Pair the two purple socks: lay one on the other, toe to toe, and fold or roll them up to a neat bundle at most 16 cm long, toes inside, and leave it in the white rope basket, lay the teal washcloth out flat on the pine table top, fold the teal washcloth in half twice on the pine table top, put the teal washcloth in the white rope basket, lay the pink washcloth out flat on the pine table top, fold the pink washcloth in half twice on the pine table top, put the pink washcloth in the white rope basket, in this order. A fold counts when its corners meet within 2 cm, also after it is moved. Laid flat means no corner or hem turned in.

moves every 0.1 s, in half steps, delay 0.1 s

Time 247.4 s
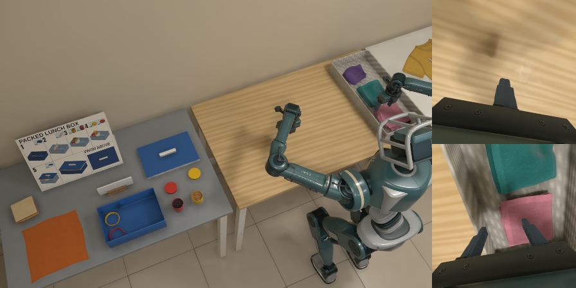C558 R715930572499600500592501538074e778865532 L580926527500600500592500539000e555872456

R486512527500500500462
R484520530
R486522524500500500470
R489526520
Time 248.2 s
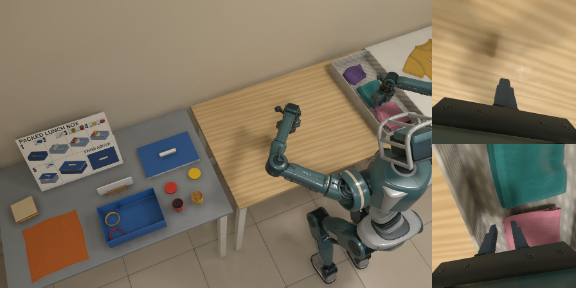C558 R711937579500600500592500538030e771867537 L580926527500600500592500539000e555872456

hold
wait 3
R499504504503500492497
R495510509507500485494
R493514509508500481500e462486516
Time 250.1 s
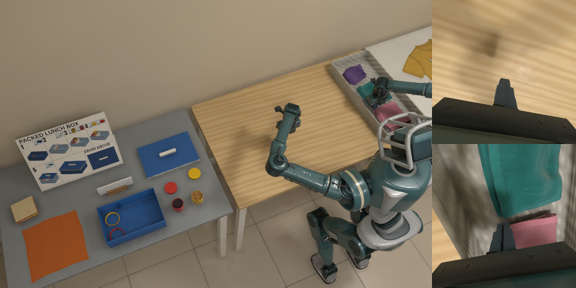C558 R712944583518598507591481538002e762866541 L580926527500600500592500539000e555872456

hold
hold
hold
R499486494
R500474490
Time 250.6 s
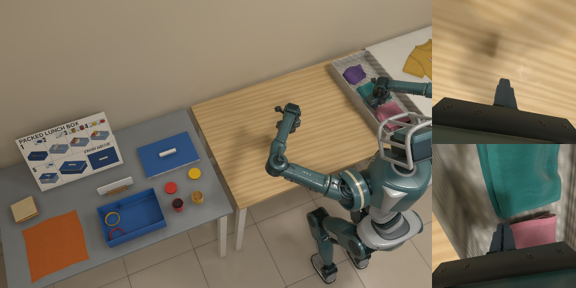C558 R712943583518598507591481538002e763866540 L580926527500600500592500539000e555873456

R498474486
R497486482
R493498479
R492508481
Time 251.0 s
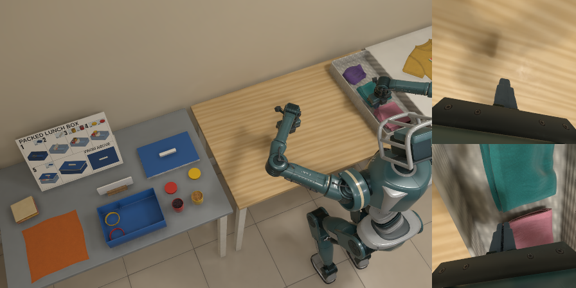C558 R711939579518598508591481538002e764864539 L580926527500600500592500539000e555873456

R491516485
R492520491
R494514495
hold
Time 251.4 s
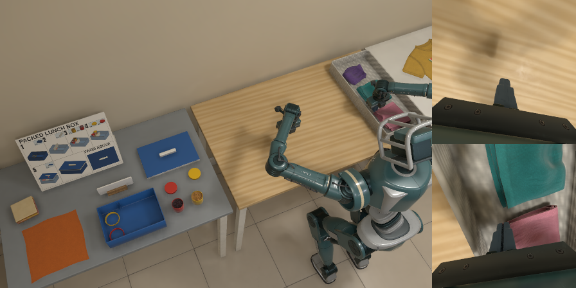C558 R710942577518598508591481538002e763865540 L580926527500600500592500539000e555872456

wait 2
R500504500
R500506500500500500512
hold
R498500499
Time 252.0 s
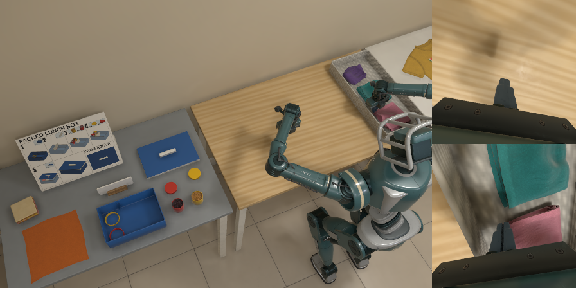C558 R710943577517598507591481538007e763865540 L580926527500600500592500539000e555872456

R498498499
R500496500500500500507
R502480501
R503466500500500500511
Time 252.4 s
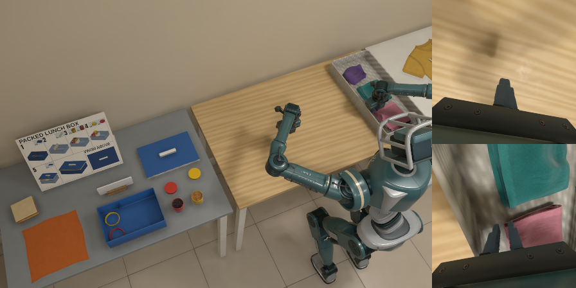C558 R710943577518598507591481538021e763865540 L580926527500600500592500539000e555873456

R505460497498500503500
R507464495497500508514e520488488
R507474495496500512500e524490486
R508482493494500513515
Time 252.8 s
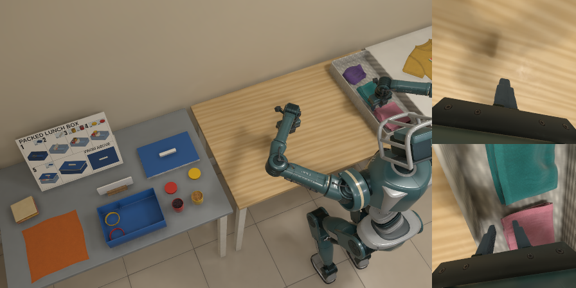C558 R710936576515599506591484538041e766863538 L580926527500600500592500539000e555872456

R508486493493500512500
R508484493494500513514
R506484492494500513500
R506486492496500512500
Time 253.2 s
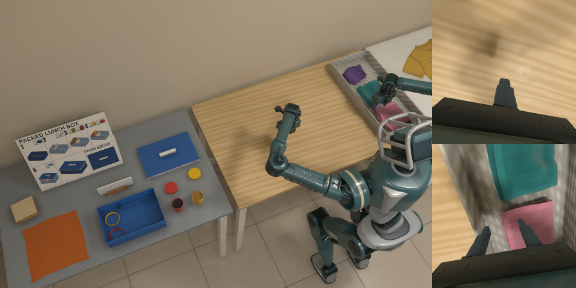C558 R712932575504600502592495538066e773863534 L580926527500600500592500539000e555872456

R504492495
R501496498499500502500
hold
hold
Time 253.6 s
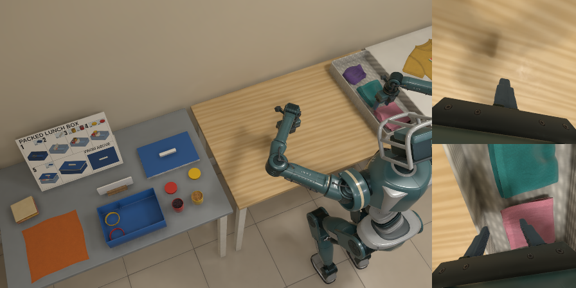C558 R713930574500600500592500538066e775864534 L580926527500600500592500539000e555872456

hold
R513512513500504500497
R524522527500506497500
R531528532501508496500
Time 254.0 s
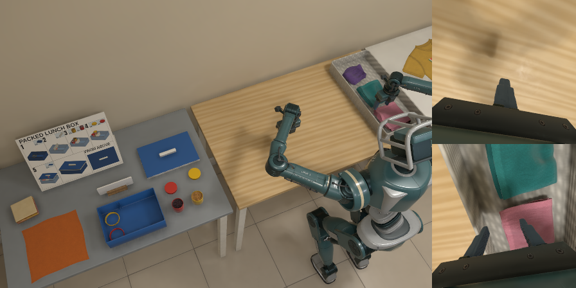C558 R714931575500600500593500537066e775864534 L580926527500600500592500539000e555872456

R528528530504506495500
R519532521502504497500
R510536510
R500534503500502500495
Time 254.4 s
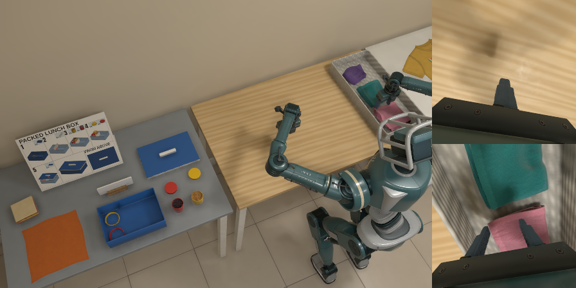C558 R719939581503600501594497533063e775867535 L580926527500600500592500539000e555872456

R496528499
R493526499
R491524498
R491522498
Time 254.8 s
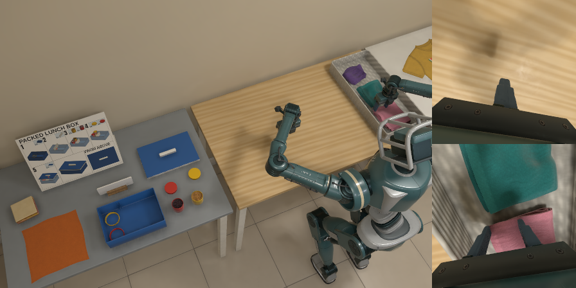C558 R718944581503600501594497533058e773869536 L580926527500600500592500539000e555872456

R495520496500500500495
R500514500
R504506501500500500493
R506504502
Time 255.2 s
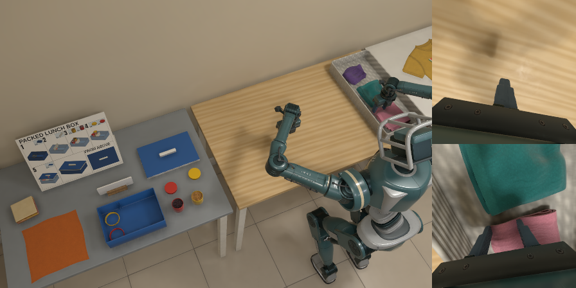C558 R718947580503600501594497533047e773870536 L580926527500600500592500539000e555872456

R509506502
Re501496498
R504504501500500500506
R500504500
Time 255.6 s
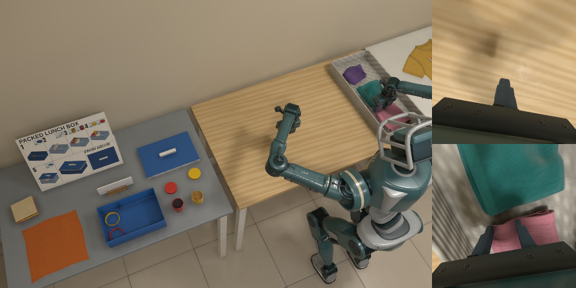C558 R718947581503600501594497533051e773869536 L580926527500600500592500539000e555872456

R498506499500500500507
R497504498
R497504498
R497504498
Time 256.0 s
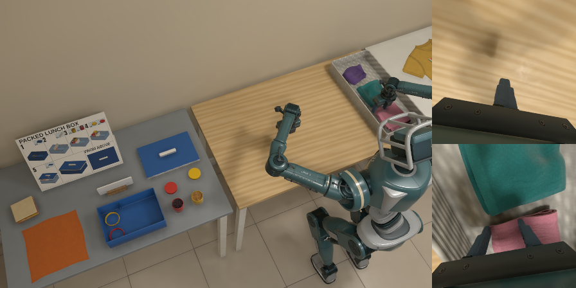C558 R718947581503600502594497533059e773869536 L580926527500600500592500539000e555872456

R497504498498500499497
R498504499498500499509
hold
hold
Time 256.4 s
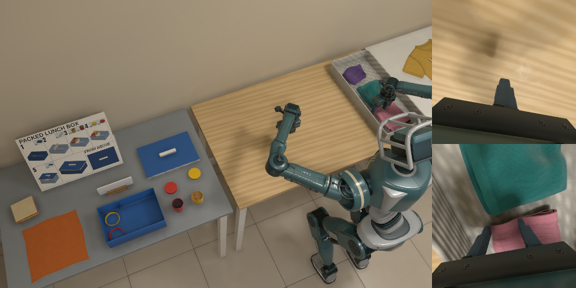C558 R717947580504600501594496533058e772869537 L580926527500600500592500539000e555872456

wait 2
R501482498
R500460497500500503508
R493440487499496504500
R484432475498494503516
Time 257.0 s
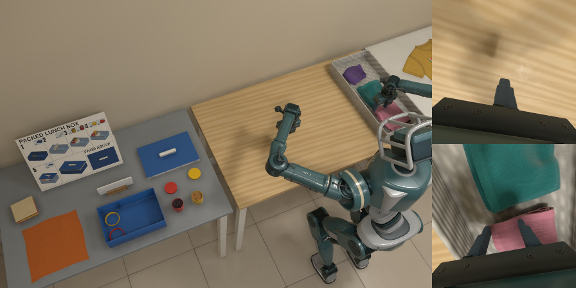C558 R717940579502600501594497534066e774867535 L580926527500600500592500539000e555873456

R478438470498492503500
R478452473499492504500
R485474483
R495492493
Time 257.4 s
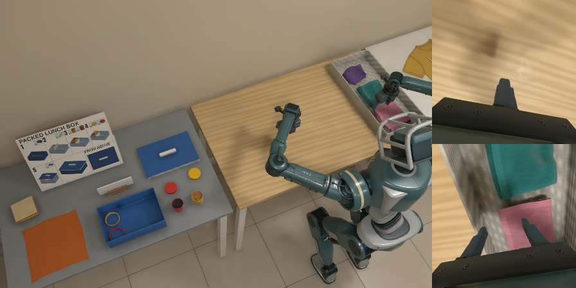C558 R713930574500600501592500538074e775865534 L580926527500600500592500539000e555872456

hold
hold
hold
R490500503503514502504e494490501
R482500503508530503508
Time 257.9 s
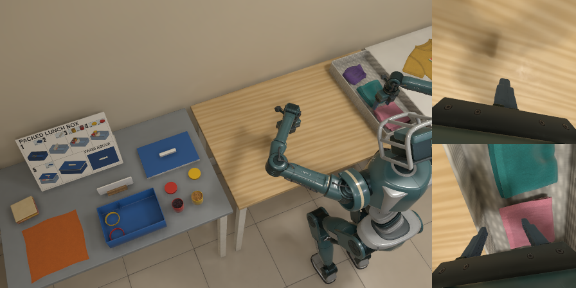C558 R712930574499600501594500535076e775864534 L580926527500600500592500539000e555872456

R476498504509538502500
R476498504509540502503
R476498504512540502500
R476498504512540502504
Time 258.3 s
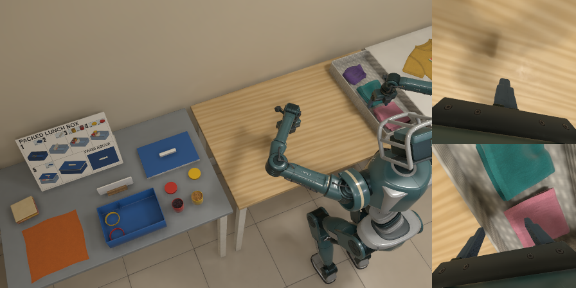C558 R707929575499600508600500508085e772862535 L580926527500600500592500539000e555873456

R473498504510540500500
R476500504510538500504
R476500504511538499500
R476500504510540497504
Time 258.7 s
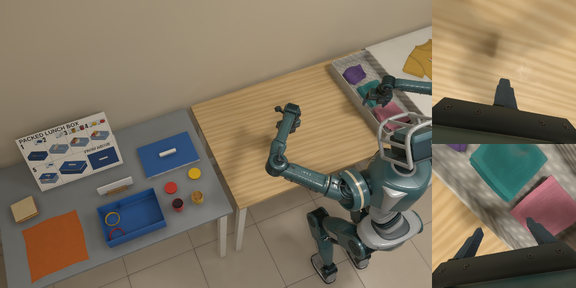C558 R702929576503599516598500479093e767860537 L580926527500600500592500539000e555872456

R476498504510540497500e460482512
R476498504511540496503
R476496504511538496500
R479500504508534496500
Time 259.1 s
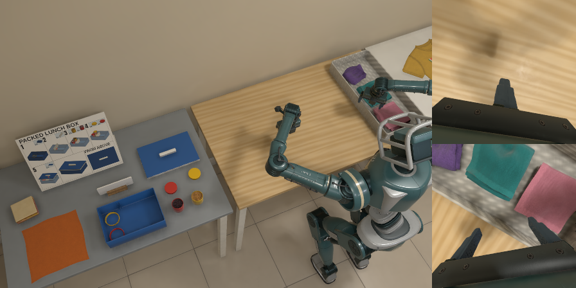C558 R697928577512597521588500452100e758857539 L580926527500600500592500539000e555873456

R488502503504520498500
R497500500
hold
R500500500500500500500
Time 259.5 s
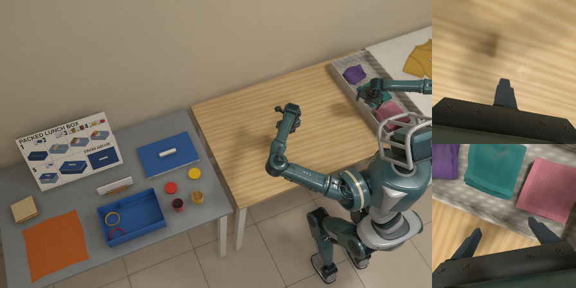C558 R696929577514597522583500444100e755856540 L580926527500600500592500539000e555873456

hold
R500500500
R502500504500496500500
R504498527499482502500
R512498553495464503500
R517498572493450502500
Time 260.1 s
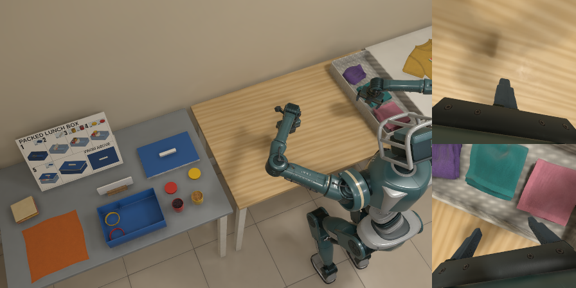C558 R696928579513597522586500449100e756857540 L580926527500600500592500539000e555873456

R516498579493446502500
R515498581493444502500
R516498579493442502500
R516498579494442501500
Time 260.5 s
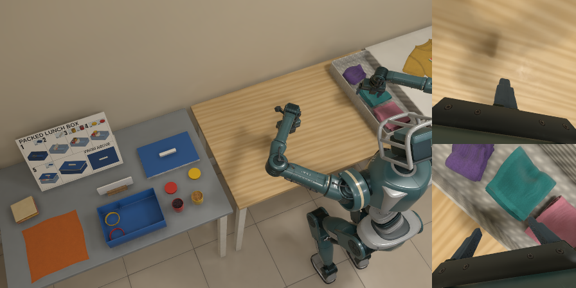C558 R699928595503598520599500483100e757861541 L580926527500600500592500539000e555873456

R516496579494444498500
R512498571494450498500
R511498557496458499500
R507500533498474499500
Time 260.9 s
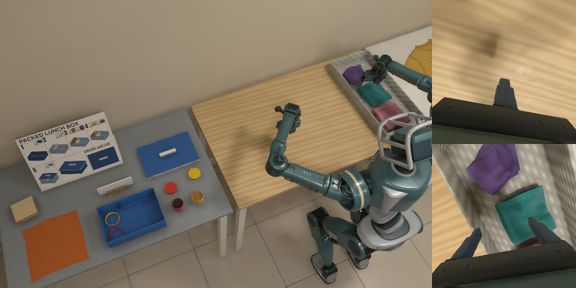C558 R703928613496599514597500526100e749868545 L580926527500600500592500539000e555873456

hold
hold
hold
hold
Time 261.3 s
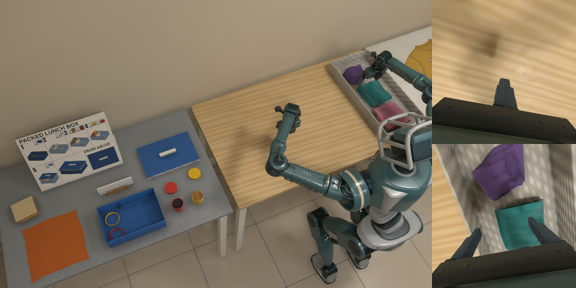C558 R704928615496599513594500533100e747868546 L580926527500600500592500539000e555873456

R498500499502520501500
R494500498502538501500e496490499
R491500495502552501500
R488500493500556500500
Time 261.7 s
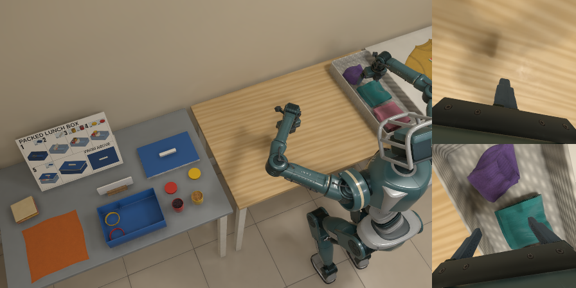C558 R703928615497599514599500516100e747868545 L580926527500600500592500539000e555873456

R488502493500556500500
R488502493501558498500
R489502491503558500500
R488502493503558500500
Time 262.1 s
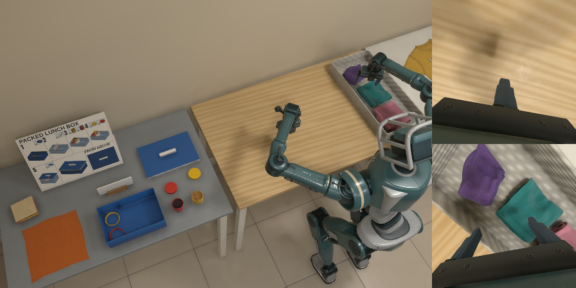C558 R701928614504599515597500474100e744866546 L580926527500600500592500539000e555872456

R489502494500558500500
R489502494500556500500e468492502
R489502491500556500500
R488500493501556498500
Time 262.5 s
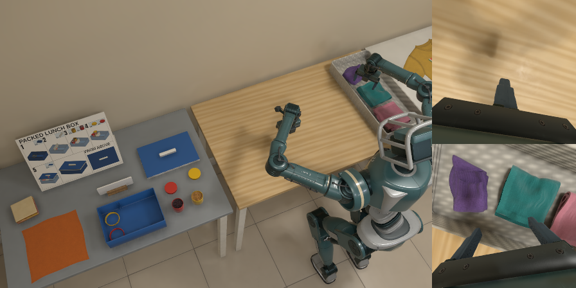C558 R698928612511599512575500434100e737865546 L580926527500600500592500539000e555873456

R489500494501552498500
R491500495500542500500
R495500496500524500500
hold
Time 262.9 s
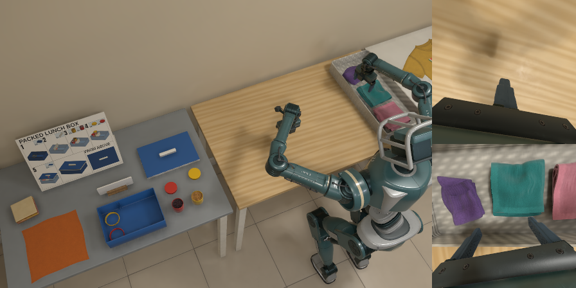C558 R696928611515599509553500415100e733865546 L580926527500600500592500539000e555873456

hold
hold
R522496479499480502500
R543492452498458503503
R562486432495440506500
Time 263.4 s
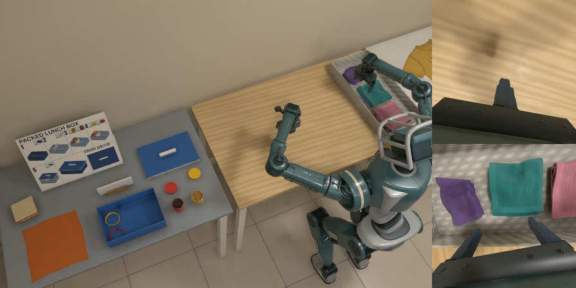C558 R699928608514599510559500420100e742862545 L580927527500600500592500539000e555873456

R565486421492432507503
R569486417491428505500
R570486418492426504500
R573484418490424503500e606504444
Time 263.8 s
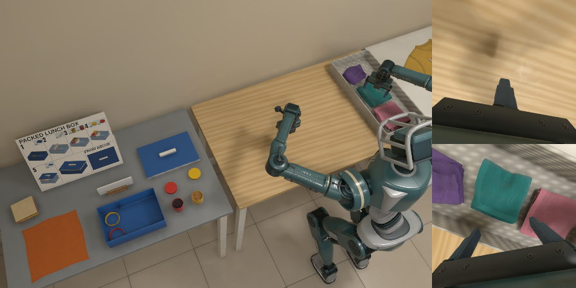C558 R712925591504599509590500457105e769861536 L580926527500600500592500539000e555873456

R572486416490426500504
R573486415488426498500
R570486418488428498500
R560488430491438498500
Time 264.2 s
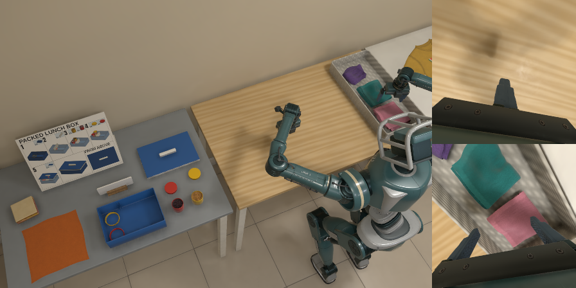C558 R725922576500600505600500503109e783863527 L580926527500600500592500539000e555873456

R548490443492450497500
R528494468494472498500
hold
R502500501498498499500
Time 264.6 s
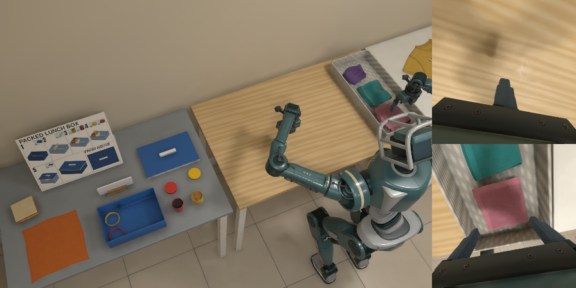C558 R735920564499600500593500538109e793869518 L580926527500600500592500539000e555873456

hold
R500500500
hold
R498502496500502500484
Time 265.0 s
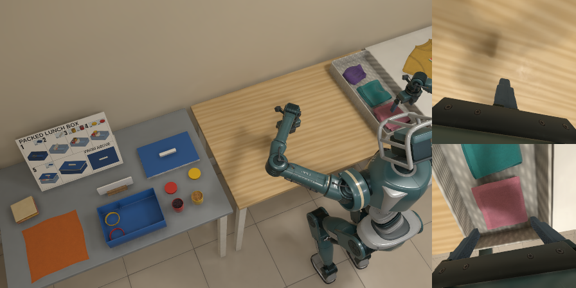C558 R735920564500600500593500538109e793869518 L580926527500600500592500539000e555873456

R488510480497510500500
R474520462493520502472
R467524451490526503500
R467526448490528503474
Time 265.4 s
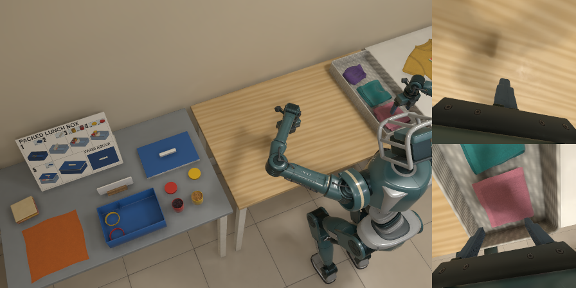C558 R731923559499600497596502529080e793869518 L580926527500600500592500539000e555873456

R470530451490526503500
R475534457492522504487e500500500
R488542470495514503500
R499546482499506502496
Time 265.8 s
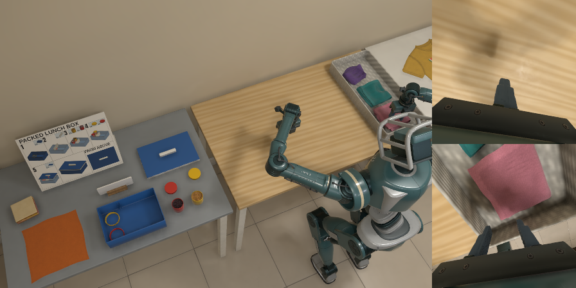C558 R725931549496600491599505511054e793870519 L580926527500600500592500539000e555872456

R504550488
R505546491
R504528495
hold
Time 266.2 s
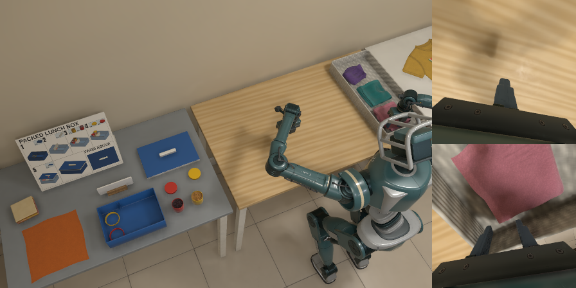C558 R726939547496599491599505510050e794873518 L580926527500600500592500539000e555872456

R500500500
R500500500
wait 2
R500512500
R501526498
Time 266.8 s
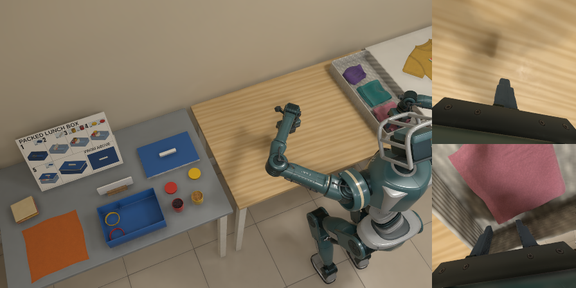C558 R726940547496600491599505510050e794873518 L580926527500600500592500539000e555872456

R501532498
R501530498
R500524500
R500522500500500500494
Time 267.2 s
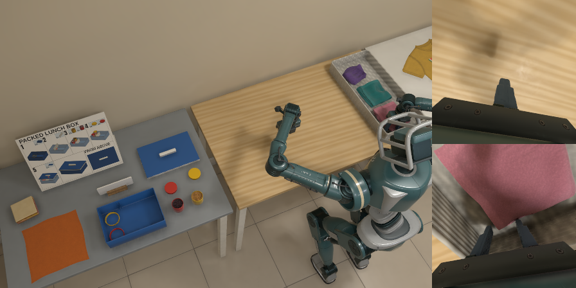C558 R726947547496599491599505510050e794874519 L580926527500600500592500539000e555872456

R504514501
R507506501500500500491
R507504501
R504504501499500502494
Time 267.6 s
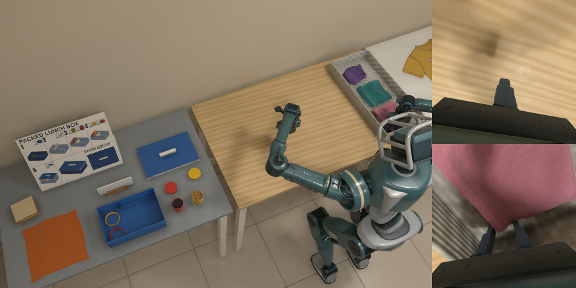C558 R727948547496600491599505510038e794875518 L580926527500600500592500539000e555872456

R507504501
R507504501499500502493
R509504502
R507504501
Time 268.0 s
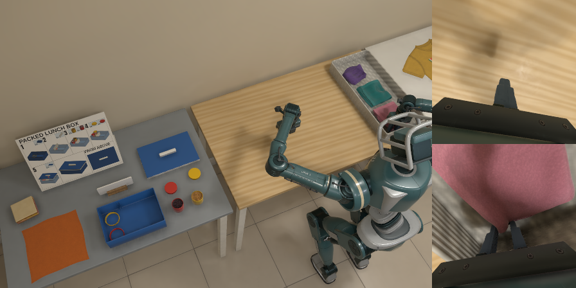C558 R728948547496600491599505511026e795875518 L580926527500600500592500539000e555872456

hold
hold
hold
R500504500498502499509
R496500499498502499510
